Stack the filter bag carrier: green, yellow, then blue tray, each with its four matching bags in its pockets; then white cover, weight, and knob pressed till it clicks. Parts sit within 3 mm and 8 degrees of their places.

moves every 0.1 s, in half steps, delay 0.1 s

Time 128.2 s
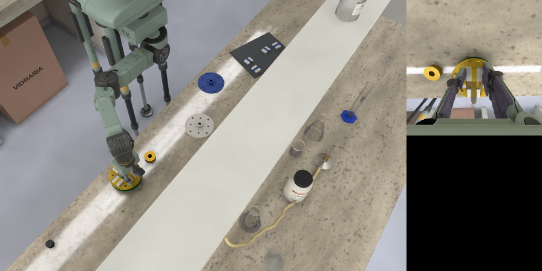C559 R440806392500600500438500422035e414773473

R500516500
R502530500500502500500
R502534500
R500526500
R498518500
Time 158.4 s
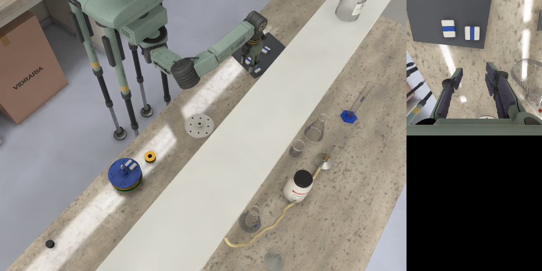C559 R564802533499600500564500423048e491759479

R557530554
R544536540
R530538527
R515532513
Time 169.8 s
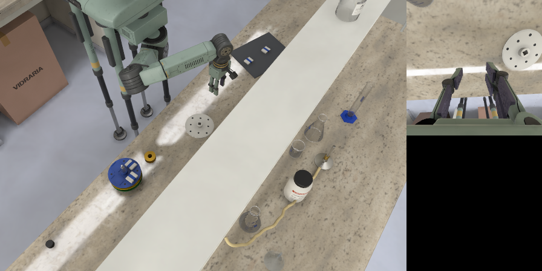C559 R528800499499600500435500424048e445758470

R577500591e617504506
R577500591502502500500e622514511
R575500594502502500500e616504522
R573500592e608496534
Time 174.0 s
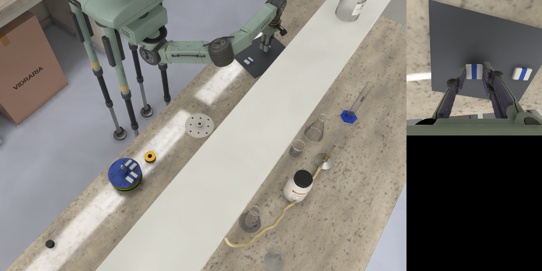C559 R591814577500600500430500428035e528765514

R475442474
R465452464
R455460456e465484456
R445468445
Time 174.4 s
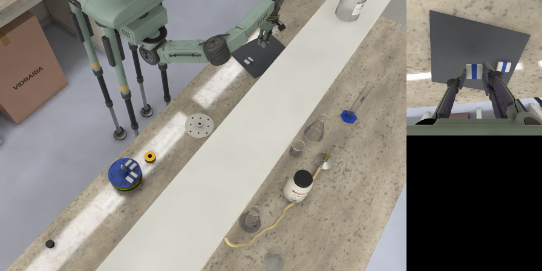C559 R586803571500600500430500428035e523759510

R437474437500498502500
R429482428
R422488423500498502500
R421496419498498502500
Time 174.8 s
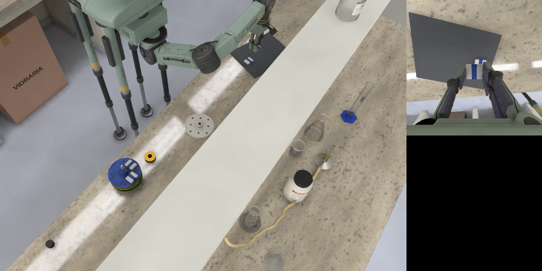C559 R572799558501600500431501428035e512757497

R419498418498498502500
R419500418500498502500e413516431
R417500418500498502500e412524435
R419502418500496502500
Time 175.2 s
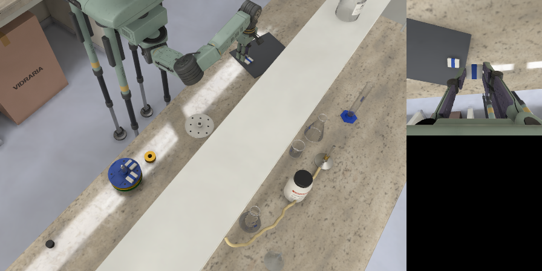C559 R556798542501600500432501427035e495757482

R419502418
R419500420
R417500418498498502500
R417500416e390520470
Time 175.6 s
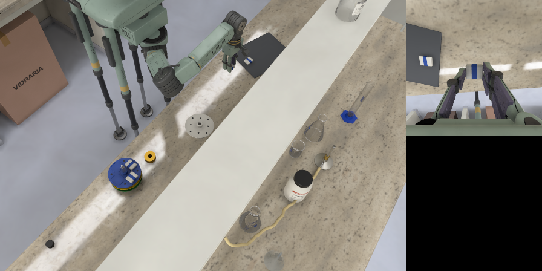C559 R539798525501600500433501426035e475763471

R417500416500498502500e380514480
R419500420500498502500e375502496
R419500418500496502500e372504504
R419500418e374502514
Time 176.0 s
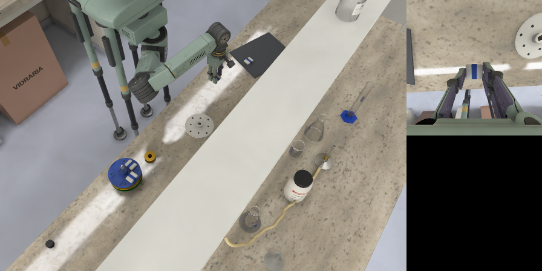C559 R522798508500600500434500424035e451766466

R419500416e378500523
R417500418498498502500e379494536
R419500420e387490546
R417500418498498500500e395498549
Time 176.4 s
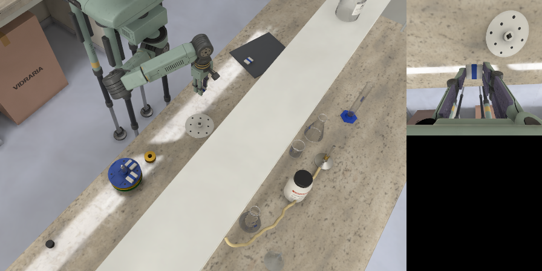C559 R505798491500600500436500423035e425766471

R419500420500498500500e411500548
R419500418e420502548
R419500418498498502500e430496550
R419500418e440496548
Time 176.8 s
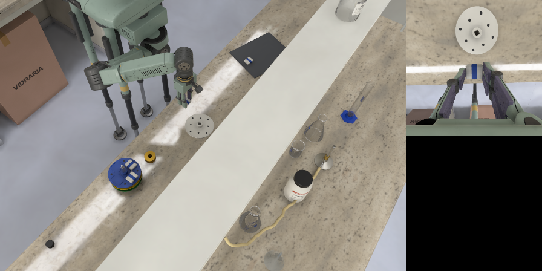C559 R487798473500600501437501422035e402766483

R417500418498498500500e449504542
R417500418500498500500e455496543
R421500419e466496535
R421498419498498500500e474502525
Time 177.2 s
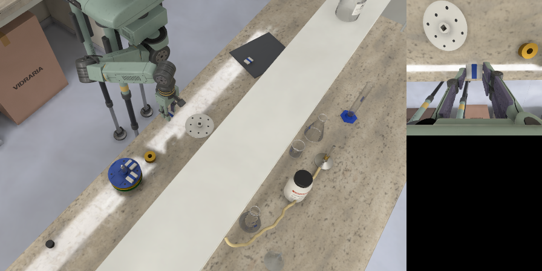C559 R472798458500600501438501422035e394767490

R421500419498496500500e481492526
R419500416e486490521
R419498418498498502500
R421500419
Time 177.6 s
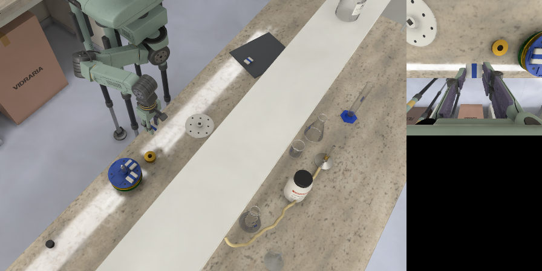C559 R455798441501600501439501420035e389765495

R423502419498498500500
R421502417498498500500
R421502415
R426506412498498502500
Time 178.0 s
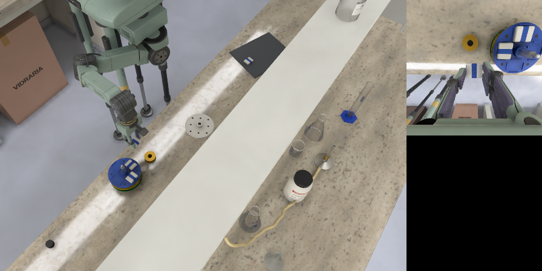C559 R439798425501600501440501420035e389768494

R433510415
R449514426
R462514440
R480510461
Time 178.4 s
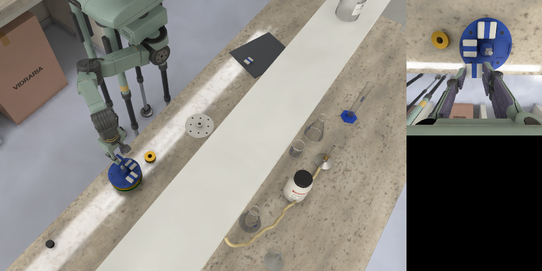C559 R425800408500600501441501419035e395770487

R492506477498500500500
R500504488
R501502494
hold
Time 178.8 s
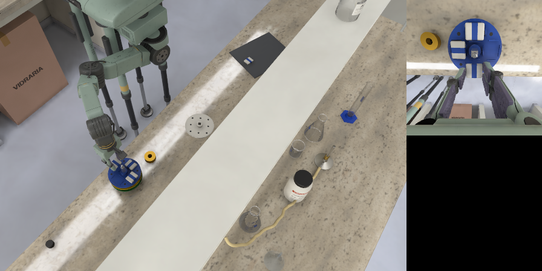C559 R423801404500600500441500419035e397770485

hold
hold
R500516500
R498530500
R498534500
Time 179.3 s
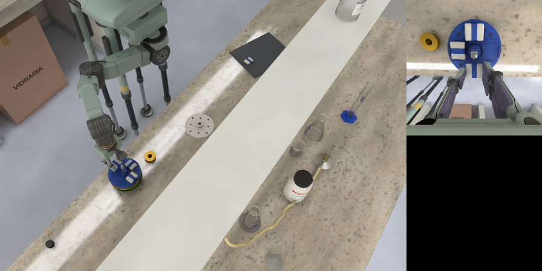C559 R423802404500600500441500419035e397771485

R500524500e493502507
R502518502e496492509
R500510500500500500513e498488509
hold
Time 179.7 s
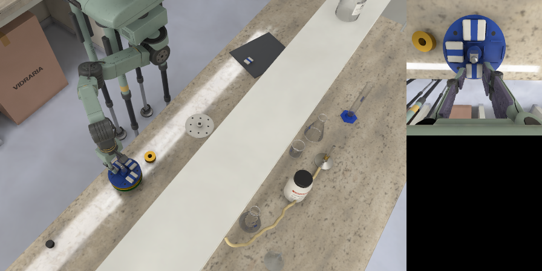C559 R423808404500600500441500419035e395772486

hold
R500500500
hold
hold
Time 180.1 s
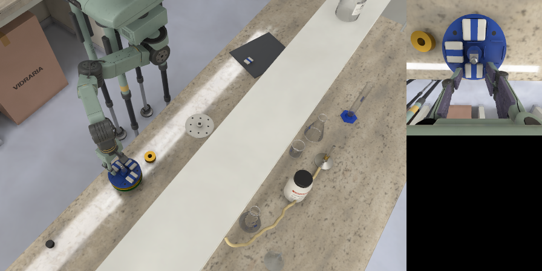C559 R423808404500600500441500419048e395771487

R500488502
R503476507
R515468526
R529470547
R550476568
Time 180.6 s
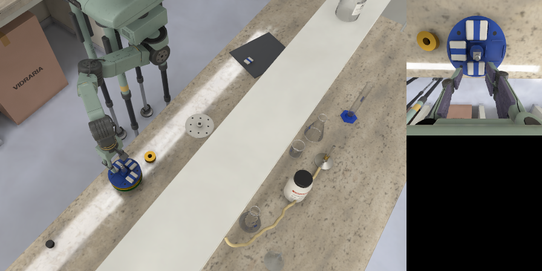C559 R424804407500600500441500419048e395769488

R567480583500502500500
R576488587
R582492588502502500500
R581496584502504498500
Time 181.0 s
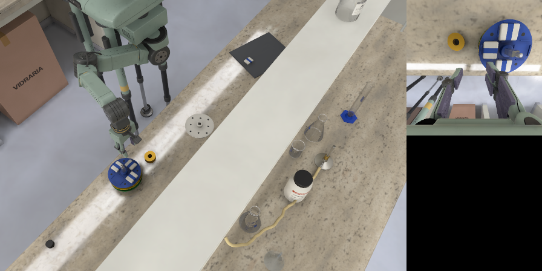C559 R437800422499600499440499420048e390765495

R584500588502504498500e496496509
R584500586502504500500e500498502
R585500583502504500500e509496492
R586500585e512496488
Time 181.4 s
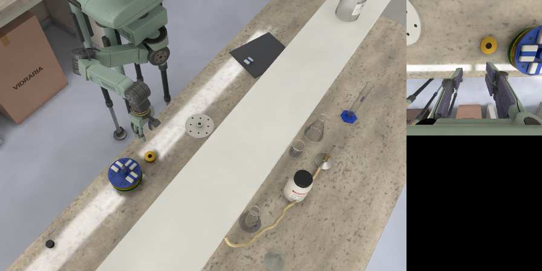C559 R453800440499600499438499421048e388764498

R586502585502504498500e515498483
R583502584502504498500e522500475
R585500583502504498500e530500468
R586500585502504500500e540498462
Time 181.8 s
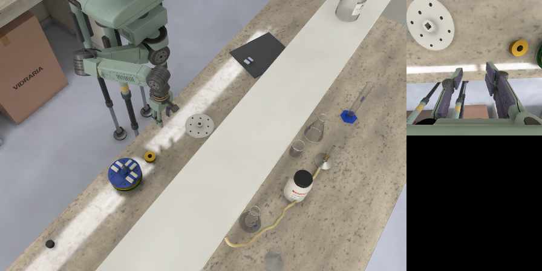C559 R472800459499600499436499423048e393762493

R586500585502504500500e547498456
R586500585502504498500e556500451
R585500583502504498500e566500449
R583500584502504500500e574492451
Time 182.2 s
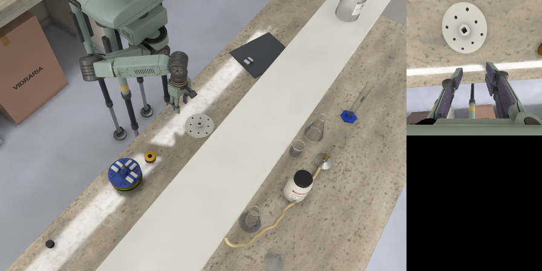C559 R487800474499600499434499425049e401762486

R586500587502504500500e586492451
R586500587502504498500e593492454
R583502584502504498500e595484465
R583500582502504500500e606486467
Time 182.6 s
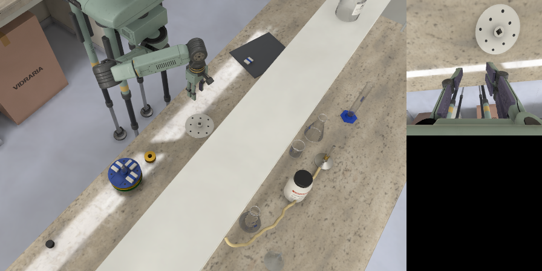C559 R504800492499600499432499427048e418760477

R586500585502504500500e622496466
R586500585e627500474
R583500584502504498500e627500484
R584500586500504498500e633502493
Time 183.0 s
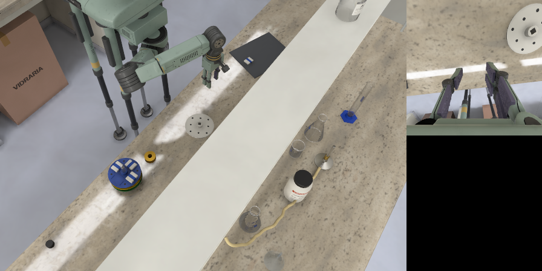C559 R521800509499600500430499429048e442757471

R586500585500504498500e638512500
R583502584502504498500e625502517
R583500584502504498500e623504525
R583502584500504498500e623506535
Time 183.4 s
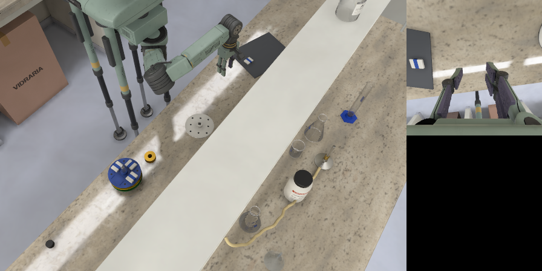C559 R538800526499600500428499431048e469758472

R583506582500504500500e612502544
R583512582e611512548
R578516579502502498500e603524547
R570526570502502498500e588526546
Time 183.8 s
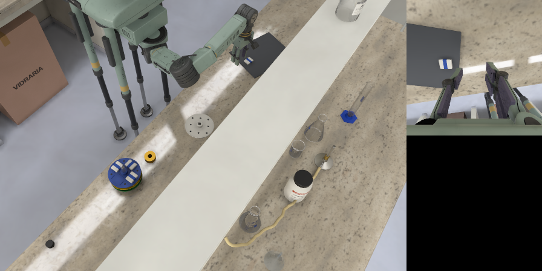C559 R557801545499600499426499433048e499760483

R560534558e565516542
R545540542e544514530
R530542529e530516517
R517534513e515514505
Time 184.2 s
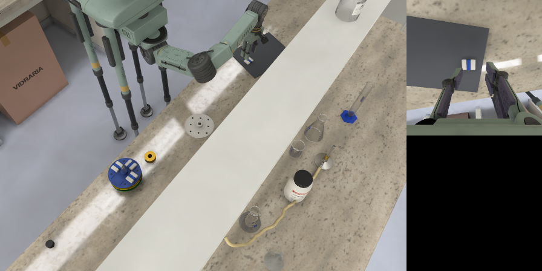C559 R567807556499600500425499434048e509762490

R507522505e506510499
R502512498e499506496
R502508498e499504496
Re500502498
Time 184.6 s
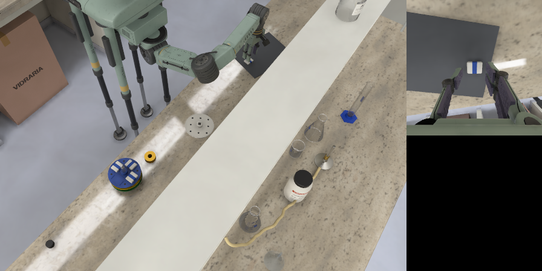C559 R569813558500600500425500434048e511765490

hold
hold
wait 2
R498514500
R496530501
